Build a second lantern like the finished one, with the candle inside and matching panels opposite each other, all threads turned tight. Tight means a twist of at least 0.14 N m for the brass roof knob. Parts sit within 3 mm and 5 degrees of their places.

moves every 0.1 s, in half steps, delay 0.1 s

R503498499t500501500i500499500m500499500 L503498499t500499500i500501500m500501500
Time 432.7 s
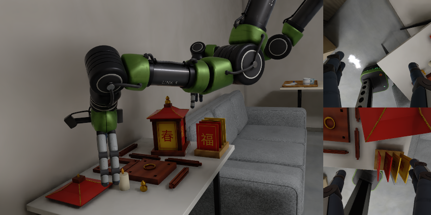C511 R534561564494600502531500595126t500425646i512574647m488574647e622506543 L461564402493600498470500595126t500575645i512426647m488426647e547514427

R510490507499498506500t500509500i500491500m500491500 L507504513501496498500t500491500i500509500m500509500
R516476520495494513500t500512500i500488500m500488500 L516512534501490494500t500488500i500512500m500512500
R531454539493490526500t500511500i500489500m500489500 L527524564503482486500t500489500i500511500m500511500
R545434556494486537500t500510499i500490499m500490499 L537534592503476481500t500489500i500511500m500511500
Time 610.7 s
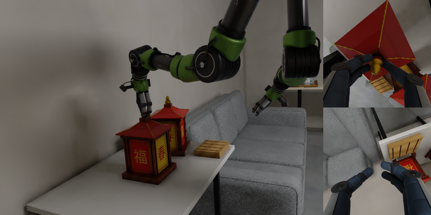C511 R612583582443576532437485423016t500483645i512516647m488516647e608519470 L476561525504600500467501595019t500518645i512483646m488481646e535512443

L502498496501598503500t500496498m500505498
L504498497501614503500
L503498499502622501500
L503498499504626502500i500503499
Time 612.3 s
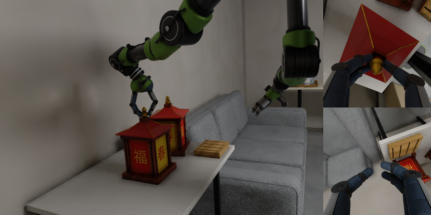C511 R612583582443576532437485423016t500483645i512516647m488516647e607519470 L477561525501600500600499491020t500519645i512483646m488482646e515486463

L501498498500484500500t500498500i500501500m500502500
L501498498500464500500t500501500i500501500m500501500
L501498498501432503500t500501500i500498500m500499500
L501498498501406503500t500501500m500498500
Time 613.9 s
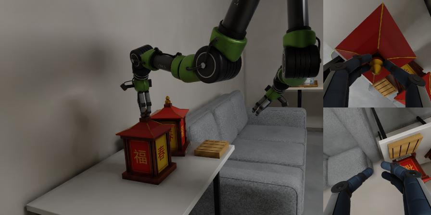C511 R612583582443576532437485423016t500483645i512516647m488516647e608519470 L476561525500600500460500592024t500521645i512481646m488480646e537513442

hold
hold
hold
Lt500496500i500503500m500504500
L502498496500504500500t500495500m500505500
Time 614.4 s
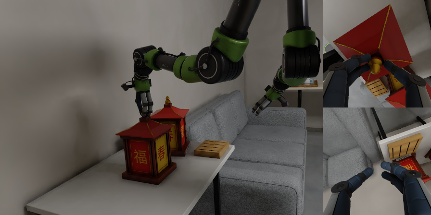C511 R612583582443576532437485423016t500483645i512516647m488516647e608519470 L476560525499600500455499589026t500522645i512479646m488479646e538513442

L502498496500508500500t500495500i500504501m500500501
L502498496500512500500t500499500i500500501m500501500
L501500498500524500500t500497498i500502499m500504498
L503500499500542500500t500495498i500503498m500505498
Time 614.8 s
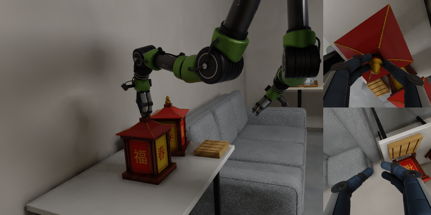C511 R612583582443576532437485423016t500483645i512516647m488516647e608519470 L476560525499600500459500591022t500519646i512481647m488480647e537513442

L504500497498578499500t500494498i500505498m500506498
L504498497498610499500
L504498497501632498500m500504499
L504498497501640498500
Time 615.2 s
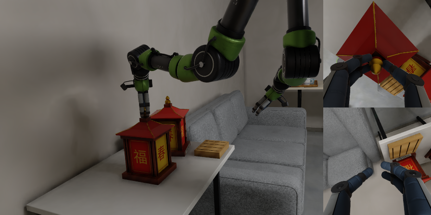C511 R612583582443576532437485423016t500483645i512516647m488516647e608519470 L477561525500600499505501600019t500518645i512482646m488483646e532510444

L502498496503642499500
L502498496501642498500
L502498496501642498500
L502498496501640498500
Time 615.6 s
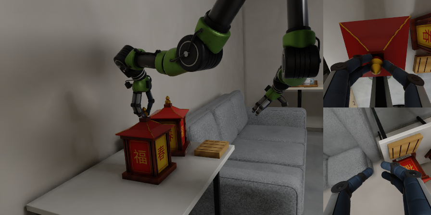C511 R612583582443576532437485423016t500483645i512516647m488516647e607519470 L477561525499600499578501563019t500518645i512482646m488483646e522500453

L504498497499622497500
L504498497499598497500
L504498497499560497500
L502498496501530498500
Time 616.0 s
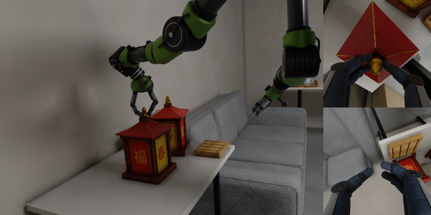C511 R612583582443576532437485423016t500483645i512516647m488516647e607519470 L477561525500600500600500499019t500518645i512482646m488483646e516487462

L502498496500510500500
hold
hold
hold
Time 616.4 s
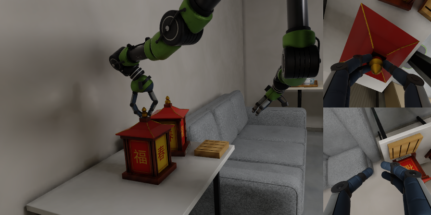C511 R612583582443576532437485423016t500483645i512516647m488516647e607519470 L477561525500600500600500491019t500518645i512482646m488483646e515485463

L501498498500484500500t500497500i500502500m500501500
L501498498500464500500t500501500i500501500m500501500
L499498497502432501500t500501500i500498500m500499500
L499498497502406501500t500502500i500497500m500498500
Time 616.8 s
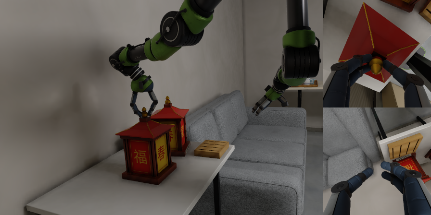C511 R612583582443576532437485423016t500483645i512516647m488516647e607519470 L477561525500600499600500504021t500520646i512482646m488482646e517490460

L499498497502388501500
L501498498502382501500i500499500
L503498499503380499500
L503498499503380499500t500500499
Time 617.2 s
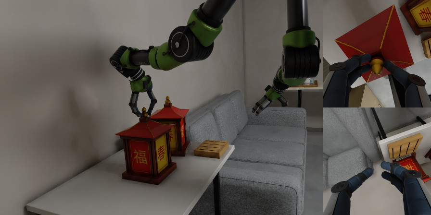C511 R612583582443576532437485423016t500483645i512516647m488516647e607519470 L476561525499600499578501563025t500521646i512479646m488480646e524502450

L501498498503380499500
L501498498500380500500
L501498498500378500500
L501498498502382501500
